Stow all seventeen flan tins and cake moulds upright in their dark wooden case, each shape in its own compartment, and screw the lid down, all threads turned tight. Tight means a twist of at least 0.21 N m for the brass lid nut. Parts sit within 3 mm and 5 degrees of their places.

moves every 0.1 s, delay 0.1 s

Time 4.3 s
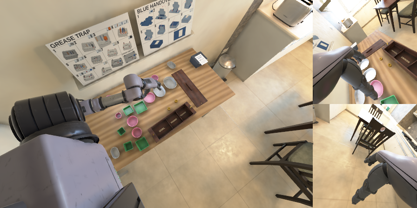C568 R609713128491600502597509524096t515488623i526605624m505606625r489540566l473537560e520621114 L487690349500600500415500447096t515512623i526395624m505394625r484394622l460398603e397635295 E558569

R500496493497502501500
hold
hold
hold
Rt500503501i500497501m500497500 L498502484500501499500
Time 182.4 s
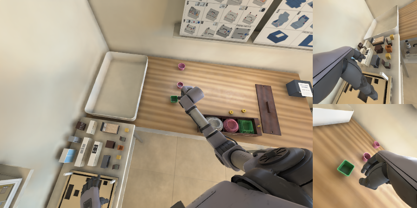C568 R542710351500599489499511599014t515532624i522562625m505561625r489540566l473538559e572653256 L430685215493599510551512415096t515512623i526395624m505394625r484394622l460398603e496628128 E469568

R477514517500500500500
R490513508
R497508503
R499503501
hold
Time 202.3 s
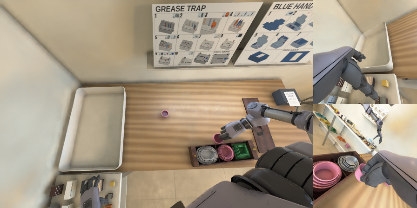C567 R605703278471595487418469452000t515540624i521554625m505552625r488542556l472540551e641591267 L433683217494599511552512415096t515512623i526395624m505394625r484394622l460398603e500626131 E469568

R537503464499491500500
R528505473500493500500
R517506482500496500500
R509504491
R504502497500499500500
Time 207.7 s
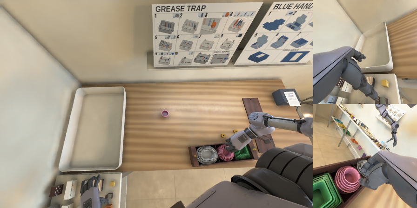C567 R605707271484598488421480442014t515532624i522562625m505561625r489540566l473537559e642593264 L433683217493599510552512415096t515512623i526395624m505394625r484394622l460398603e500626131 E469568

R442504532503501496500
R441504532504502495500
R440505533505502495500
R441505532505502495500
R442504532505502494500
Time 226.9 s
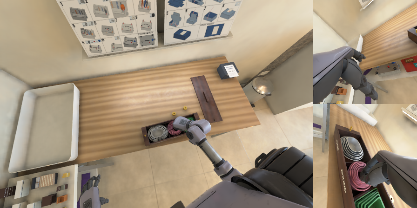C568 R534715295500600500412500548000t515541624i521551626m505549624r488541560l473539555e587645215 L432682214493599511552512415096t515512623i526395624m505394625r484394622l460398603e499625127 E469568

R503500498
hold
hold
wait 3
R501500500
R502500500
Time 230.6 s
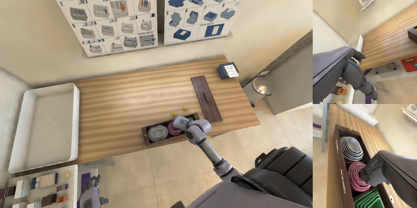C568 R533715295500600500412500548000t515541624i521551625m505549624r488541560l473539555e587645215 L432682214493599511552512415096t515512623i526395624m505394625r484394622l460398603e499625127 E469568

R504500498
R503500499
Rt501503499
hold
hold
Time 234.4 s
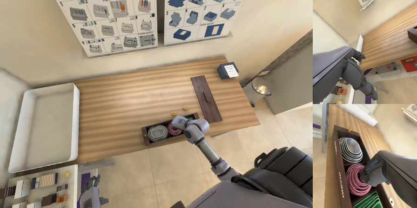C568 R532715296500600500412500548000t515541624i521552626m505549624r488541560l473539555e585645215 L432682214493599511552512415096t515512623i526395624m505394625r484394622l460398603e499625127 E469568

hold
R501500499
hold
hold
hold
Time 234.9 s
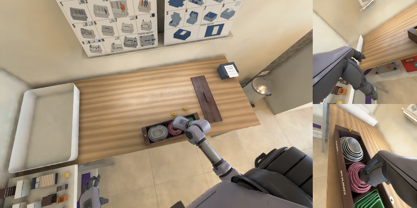C568 R532715295500600500412500548000t515541624i521552626m505549624r488541560l473539555e586645215 L432682214493599511552512415096t515512623i526395624m505394625r484394622l460398603e499625127 E469568

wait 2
R499498501
R498496502
R497493502
R497489502
R498485501
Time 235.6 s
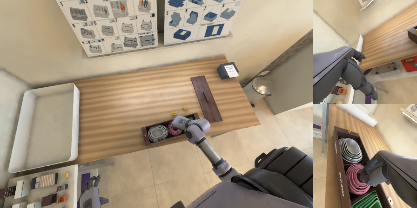C568 R531713296500600500412500548000t515541624i521552626m505549624r488541560l473539555e585645215 L432682214493599511552512415096t515512623i526395624m505394625r484394622l460398603e499625127 E469568

R499483500
R500489500
hold
hold
hold
R508498508500505500500t500502499i500499499m500501500r500500501
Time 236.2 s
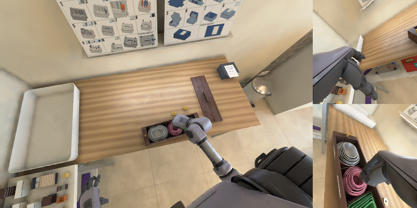C568 R531708296500600500412500548000t515541624i521552626m505549624r488541560l473539555e586645214 L432682214493599511552512415096t515512623i526395624m505394625r484394622l460398603e499625127 E469568

R517497517500512500500t500495500i501506500m500508501r500500503l500499502
R528497526500519500500t500488501i501513501m500515501r500499505l500499504
R533498531500524500500t500485501i501515500m500516501r500499505l500499504
R535499533500529500500l500500503
R534500534501533499500t500495500m500505500r500500501
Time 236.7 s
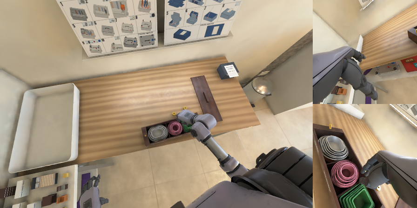C568 R543707308500600499431501572021t515529625i522565626m505565625r489540566l473537559e597642221 L432682214494599511552512415096t515512623i526395624m505394625r484394622l460398603e499625127 E469568

R532500532501536499500
R530500530501537499500
R529500528501538499500
R528500527501539499500
R527500526501539499500
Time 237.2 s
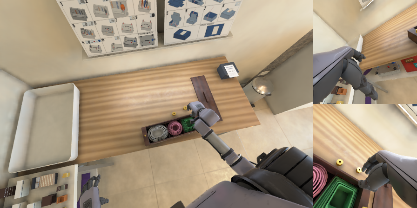C568 R559707324500600499490501599027t515526625i522568625m505568625r489540566l473538560e597644228 L432682214493599511552512415096t515512623i526395624m505394625r484394622l460398603e499625127 E469568

R526500527501539499500
R527500527500540499500
R528500528500540499500
R529500528500538499500
R529501529500537499500
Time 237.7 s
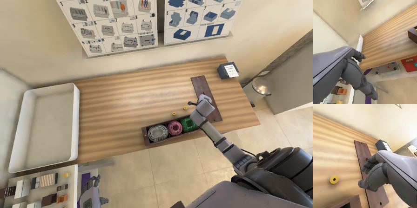C568 R574707338499600500557501582027t515526625i522568625m505568625r489540566l473538560e591647244 L432682214493599511552512415096t515512623i526395624m505394625r484394622l460398603e499625127 E469568

R532502531500536499500
R533504533500533499500
R533508532500530499500
R530512530500526499500
R521515521499519499500
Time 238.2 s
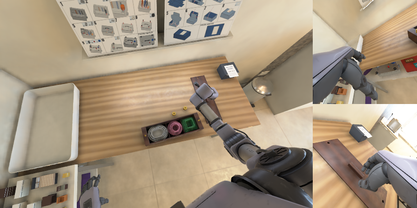C568 R589709353499600500592501540027t515526625i522568625m505568625r489540566l473538560e586645264 L432682214493599511552512415096t515512623i526395624m505394625r484394622l460398603e499625127 E469568

R511515510499512499500
R504512503500507499500
R501506501
hold
hold
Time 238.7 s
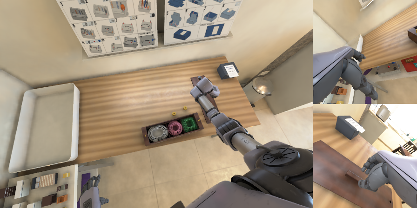C568 R595715359500600500598500520027t515526625i522568625m505568625r489540566l473538560e579642275 L432682214493599511552512415096t515512623i526395624m505394625r484394622l460398603e499625127 E469568

hold
hold
R500507500
R500515500
R500520500
R500521500
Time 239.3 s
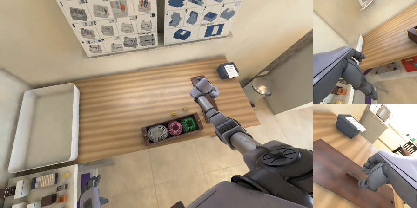C568 R595719359500600500598500520027t515526625i522568625m505568625r489540566l473538560e576642277 L432682214493599511552512415096t515512623i526395624m505394625r484394622l460398603e499625127 E469568

R500518500
R499513500
R500507500
R500501500500500500500
R501500500
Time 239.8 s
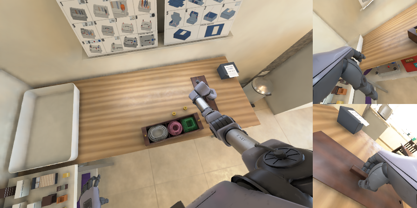C568 R595726359500600500598500520027t515526625i522568625m505568625r489540566l473538560e572641280 L432682214493599511552512415096t515512623i526395624m505394625r484394622l460398603e499625127 E469568

hold
hold
hold
hold
Rt503517499i499492500m500490500
Rt503519498i499484495m500484493
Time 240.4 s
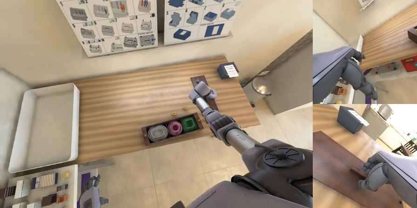C568 R596726359500600500598500520022t515529625i522566625m505566626r489540566l473538560e572641280 L432682214493599511552512415096t515512623i526395624m505394625r484394622l460398603e499625127 E469568

Ri499484495m500484493
Rt503517496i499484494m500485492
Rt504525492i499484493m500485491
Rm500485491
Ri499485493
Rt504526491
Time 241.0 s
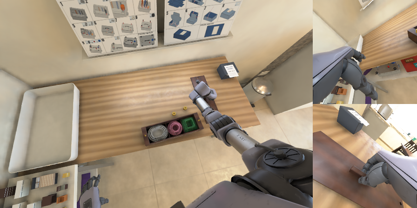C568 R596726359500600500598500521010t516533626i521558623m505558623r489540566l473538560e572641280 L432682214493599511552512415096t515512623i526395624m505394625r484394622l460398603e499625127 E469568

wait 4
R499500500
hold
hold
R499489500500497500500
R498477500500493500500
R496466500500488499500
R490462500500483500500
R484463499500479500500
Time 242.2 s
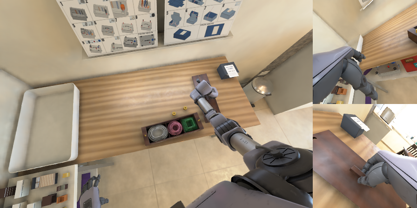C568 R594718359500600500595500530010t519531626i521557623m505555621r489540566l473538560e579643274 L432682214494599510552512415096t515512623i526395624m505394625r484394622l460398603e499625127 E469568

R480470498500478500500
R475477498500477500500
R473481499500476500500
R473487499500475500500
R473491498499475501500
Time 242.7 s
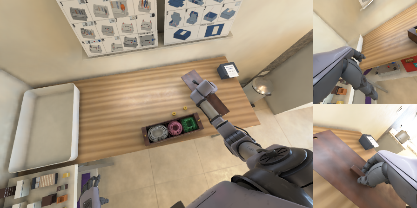C568 R582702358501600500572499569010t519531626i521557623m505555621r489540566l473538560e588645261 L432682214493599510552512415096t515512623i526395624m505394625r484394622l460398603e499625127 E469568

R472494498499475501500
R472495498500475501500
R472497498501475501500
R472498498500475500500
R469499498500475500500
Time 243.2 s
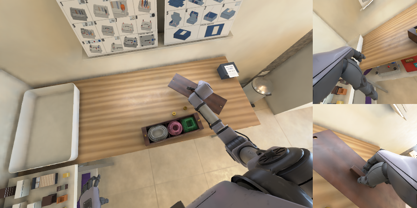C568 R569700357500600500539500592010t519531626i521557623m505555621r489540566l473538560e588646257 L432682214493599510552512415096t515512623i526395624m505394625r484394622l460398603e499625127 E469568

R468499498500476501500
R466499498500477501500
R465499498500478501500
R463499498500480501500
R463499497500482500500
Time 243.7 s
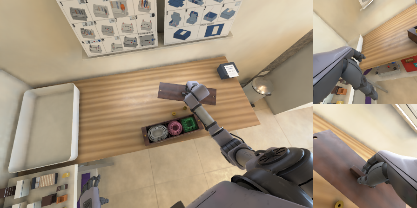C568 R549700355500600500492500600010t519531626i521557623m505555621r489540566l473538560e581648255 L432682214493599510552512415096t515512623i526395624m505394625r484394622l460398603e499625127 E469568

R468499497500486500500
R477499498500490500500
R488499499500495501500
hold
hold
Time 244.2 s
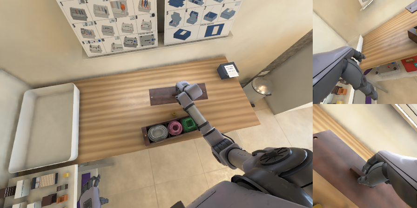C568 R537700354500600500473500596010t519531626i521557623m505555621r489540566l473538560e574650255 L432682214493599511552512415096t515512623i526395624m505394625r484394622l460398603e499625127 E469568

hold
hold
B500501500
B497508500
B491521501
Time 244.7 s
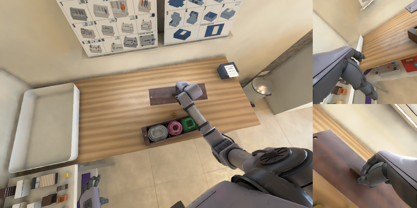C568 R537700354500600500473500596010t519531626i521557623m505555621r489540566l473538560e573650255 L432682214493599511552512415096t515512623i526395624m505394625r484394622l460398603e499625126 E469568

B484536501
B478546501
B476550501
B477549501
B481543501
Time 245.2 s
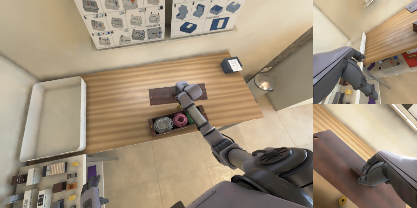C568 R538702353500600500475500597010t519531626i521557623m505555621r489540566l473538560e574652254 L432684214494599510551512415096t515512623i526395624m505394625r484394622l460398603e497627126 E469568

B486531501
B494514500
hold
hold
hold
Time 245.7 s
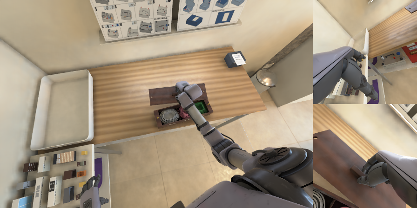C567 R540699356500600500474500597010t519531626i521557623m505555621r489540566l473538560e576649257 L434681217494599511551513415096t515512623i526395624m505394625r484394622l460398603e500625130 E469568

hold
hold
hold
hold
hold
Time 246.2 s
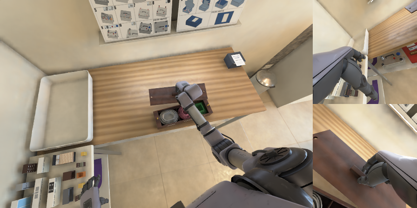C567 R540700355500600500474500597010t519531626i521557623m505555621r489540566l473538560e576649256 L434682216494599511551512415096t515512623i526395624m505394625r484394622l460398603e500625129 E469568

hold
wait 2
R503495490
R506491477
R511493463
R513497455
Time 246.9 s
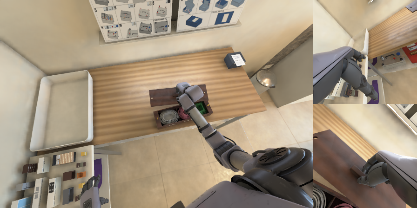C567 R542697349500600500474500597010t519531626i521557623m505555621r489540566l473538560e581650248 L434682216494599511551512415096t515512623i526395624m505394625r484394622l460398603e500625129 E469568

R513500451
R512502453
R509505464
R507507478
R503506490
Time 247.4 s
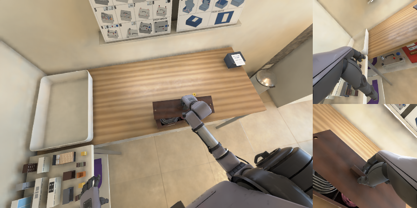C567 R547698328500600500474500597010t519531626i521557623m505555621r489540566l473538560e588648231 L434682216494599510551512415096t515512623i526395624m505394625r484394622l460398603e500625129 E469568

R501503496
hold
hold
hold
hold
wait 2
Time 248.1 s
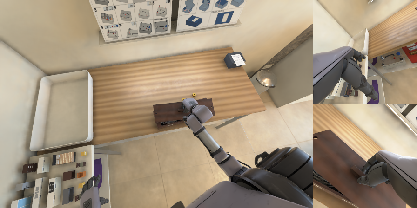C567 R548700325500600500474500597010t519531626i521557623m505555621r489540566l473538560e589647228 L434682216494599511551512415096t515512623i526395624m505394625r484394622l460398603e500625129 E469568

hold
R501499501
hold
R501499500
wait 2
R500499501499499500500
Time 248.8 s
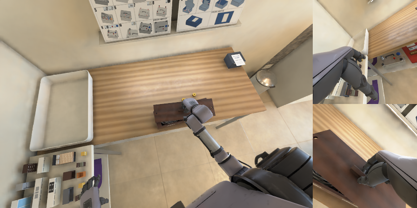C567 R548700325500600500474500597010t519531626i521557623m505555621r489540566l473538560e589647228 L434682216494599511551512415096t515512623i526395624m505394625r484394622l460398603e500625129 E469568

R500501502495496499500
R500502504491492499500
R500502505490491499500
R501502504491491499500
R500503503494494500500
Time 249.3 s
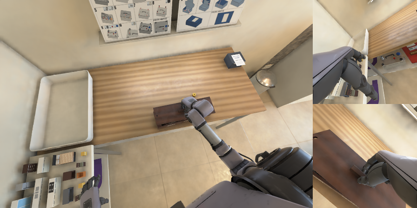C567 R548701326502599487463513592010t519531626i521557623m505555621r489540566l473538560e592647237 L434682216494599511551512415096t515512623i526395624m505394625r484394622l460398603e500625129 E469568

R500505502496497500500
R500505501
R500505500
R500505500
R500505500
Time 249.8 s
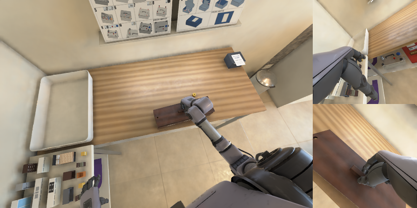C567 R548704326503599483460516590010t519531626i521557623m505555621r489540566l473538560e592647239 L434682216494599511551512415096t515512623i526395624m505394625r484394622l460398603e500625129 E469568

R500505500
R500505500
R500505500
R500504500
R500505500
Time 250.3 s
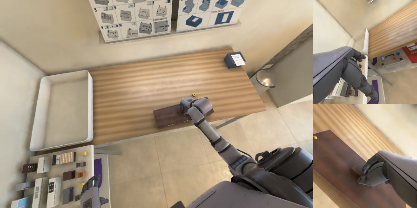C567 R548707326502599483461516590010t519531626i521557623m505555621r489540566l473538560e591648239 L434682216494599511551512415096t515512623i526395624m505394625r484394622l460398603e500625129 E469568

R500505501
R500504501
R500502500
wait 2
R500501500t501515496i499492497m500493496
Rt500501500i500499500m500499500
Rt500499500i500501500m500501500
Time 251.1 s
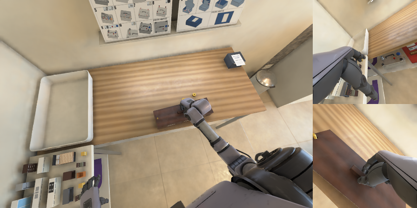C567 R548709326502599484461516590012t519530627i521557623m505555621r489540566l473538560e590648239 L434682216494599511551512415096t515512623i526395624m505394625r484394622l460398603e500625129 E469568

hold
Ri500501500m500502500
Rt500500499i500501500
Rt500496499i500505500m500505500
Rt498492498i501512501m500511502
Rt497491498i501516502m500515503
Ri502518502m500513503
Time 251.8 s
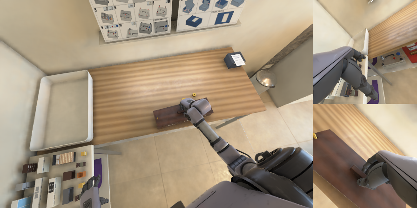C567 R548710326502599483461516590022t518525626i522563623m505562622r489540566l473538560e590648239 L434682216494599511551512415096t515512623i526395624m505394625r484394622l460398603e500625129 E469568

Rt498498500i502517502
Rt499500500i501516501m500505502
R500497499500499500500i501515501m500505502
R500485500i501514501
R501476505500498500500i500504501m500501501
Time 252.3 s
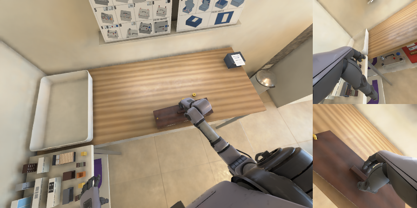C567 R548708326502599484460515590043t515520624i524582625m505575625r489540566l473538560e590648238 L434682216494599511551512415096t515512623i526395624m505394625r484394622l460398603e500625129 E469568

R503474515501495500500i499493500m500498500
R506480528503490500500i499489500m500496499
R508488542504484501500i499491500
R510499548505480502500i499494500
R510511546506478503500i500496500
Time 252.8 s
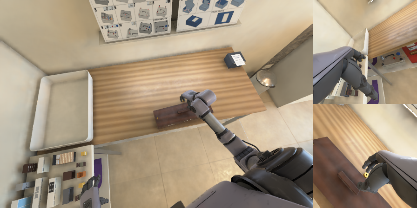C567 R551698340504599489444511582040t515520624i523577626m505573625r489540566l473538560e599643255 L434682216494599511551512415096t515512623i526395624m505394625r484394622l460398603e500625129 E469568

R508525536506478504500i500497500
R505538525506480504500i500498500
R503541514505485503500
R501533505503490502500
R500522501502494501500
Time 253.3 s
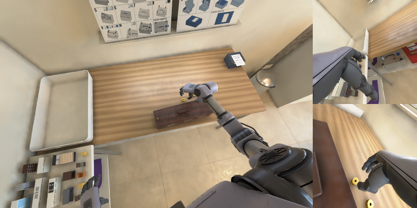C567 R554714355500600499419501559038t515520624i523573626m505573625r489540566l473538560e593641268 L434682216493599511551512415096t515512623i526395624m505394625r484394622l460398603e500625129 E469568

R500512500
R500505500
hold
hold
hold
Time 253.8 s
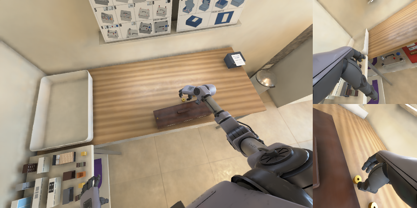C567 R554718355500600500417500556038t515520624i523573626m505573625r489540566l473538560e592642269 L434682216494599511551512415096t515512623i526395624m505394625r484394622l460398603e500625129 E469568

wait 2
R500507499
R500514499
R500518499
R500518501
R500516501
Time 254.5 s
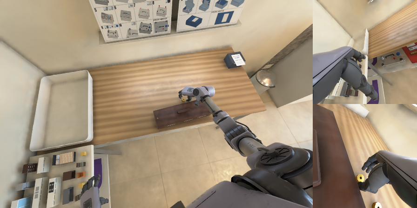C567 R554723355500600500417500556038t515520624i523573626m505573625r489540566l473538560e589642270 L434682216493599511551512415096t515512623i526395624m505394625r484394622l460398603e500625129 E469568

R500513500
hold
R500502500
hold
hold
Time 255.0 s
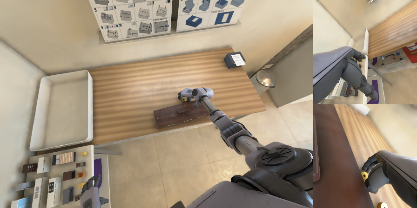C567 R554728355500600500417500556038t515520624i523573626m505573625r489540566l473538560e586642272 L434682216494599511551512415096t515512623i526395624m505394625r484394622l460398603e500625129 E469568

Rt500503500i500496500m500497500
Rt500505500i499494500m500496500
Rm500496500
Rt500504500i499494500m500496500
Rt500504500i499494500m500496500
Rt500504500i499494500m500496500
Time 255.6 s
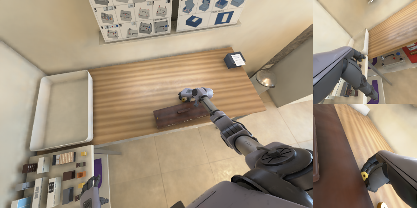C567 R554728355500600500417500556026t515525624i522565626m505567625r489540566l473538560e586642272 L434682216494599511551512415096t515512623i526395624m505394625r484394622l460398603e500625129 E469568

Rt500505500i499493499m500496500
R501501499t500499500i500498499m500496500
Rm500496500
Rt500503499i500497499m500501500
Rt501512498i499493499m500498499r500500499l500500499
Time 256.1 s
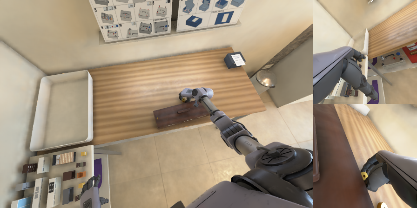C567 R554728355500600500417500556023t515525625i522563625m505562625r489540566l473538560e586643272 L434682216494599511551512415096t515512623i526395624m505394625r484394622l460398603e500625129 E469568

Rt501521495i499489497m500494497r500500497l500500497
Rt502525492i499486496m500490496
Ri499486495r500500497l500500498
Ri499485495m500489496r500500497l500500498
Rt504523492r500500497l500500498
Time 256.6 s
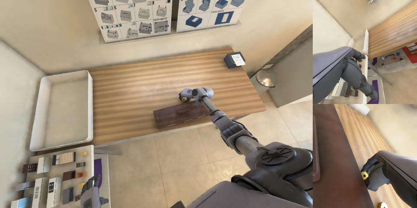C567 R554728355500600500417500556019t514528624i522563626m505563625r489540563l473538557e586642272 L434682216494599511551512415096t515512623i526395624m505394625r484394622l460398603e500625129 E469568

R500494500r500500497l500500498
R500482500
R500471500500497500500r500501497l500501498
R501467500500491500500
R505465499500483500500
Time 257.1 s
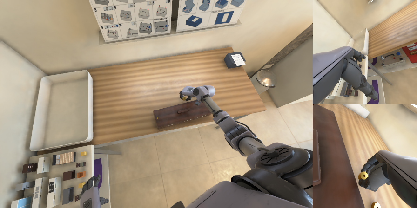C567 R554720355500600500416500554019t515528624i522563626m505562625r488541558l473538553e590642270 L434682216494599511551512415096t515512623i526395624m505394625r484394622l460398603e500625129 E469568

R510464497499474500500r500501499l500501498
R516467494499468500500
R521472492499463501500
R524480490499461501500r500501499l500501499
R526486490499460501500
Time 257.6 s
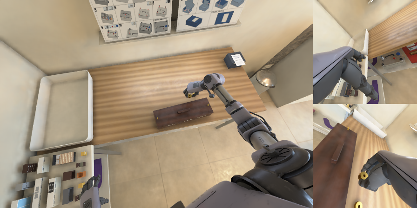C567 R562704351500600501400500503019t515528624i522563626m505562625r488542557l472540551e602634277 L434682216494599511551512415096t515512623i526395624m505394625r484394622l460398603e500625129 E469568

R526492489499460500500
R527495488499459500500
R528498488499460500500
R530499487499460500500
R532500486499464500500
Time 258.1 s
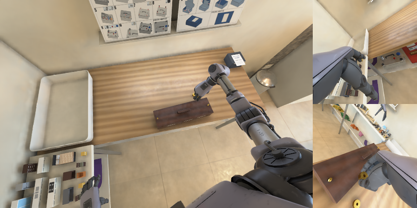C567 R576700345500600501423500436019t515528624i522563626m505562625r488543556l472540551e599629287 L434682216494599511551512415096t515512623i526395624m505394625r484394622l460398603e500625129 E469568

R534500485499468500500
R531500487499474499500
R523500490500482499500
R514500494500489500500
R508500496
